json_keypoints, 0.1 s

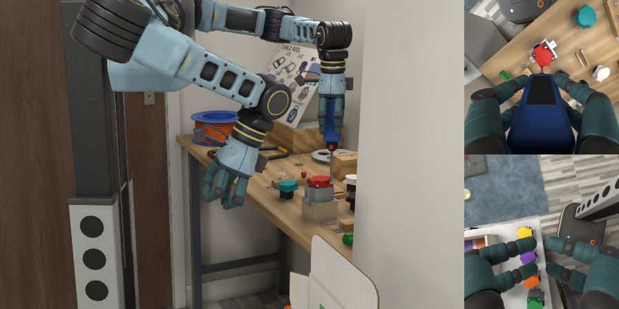R 202 -375 195, -43 -10 -90, -23 97 0, 9, tips 19 -13 109, 19 12 109, -19 13 109, -19 -13 109. L 456 54 247, 1 1 -100, 20 98 2, 31, tips 19 24 130, 19 -24 130, -19 -25 130, -19 26 131. Base. Camera 293 -1351 575, -6 96 -28, 100 6 -1
{"right": {"points": [252.8, -362.9, 303.3, 204.9, -388.9, 195.5, 198.4, -361.0, 195.4], "thumb": [18.6, -12.7, 108.6], "index": [18.6, 12.1, 109.2], "middle": [-18.6, 12.5, 108.8], "ring": [-18.6, -12.7, 109.0]}, "left": {"points": [454.7, 52.1, 366.5, 461.4, 79.1, 247.0, 451.0, 28.7, 246.1], "thumb": [18.7, 23.9, 130.2], "index": [18.6, -23.8, 130.1], "middle": [-18.6, -25.3, 130.3], "ring": [-18.6, 26.0, 130.5]}, "base": [0.0, 0.0, 0.000]}

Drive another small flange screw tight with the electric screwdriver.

{"right": {"points": [253.3, -362.2, 303.5, 205.3, -388.3, 195.6, 198.8, -360.4, 195.6], "thumb": [18.6, -12.7, 108.5], "index": [18.6, 12.6, 108.9], "middle": [-18.6, 12.6, 108.7], "ring": [-18.6, -12.7, 108.9]}, "left": {"points": [458.5, 55.0, 364.2, 461.9, 73.6, 244.3, 454.5, 37.5, 244.2], "thumb": [17.9, 1.3, 121.5], "index": [22.6, 12.0, 112.1], "middle": [-14.6, 12.7, 110.3], "ring": [-14.6, -13.0, 110.6]}, "base": [0.0, 0.1, 0.000]}
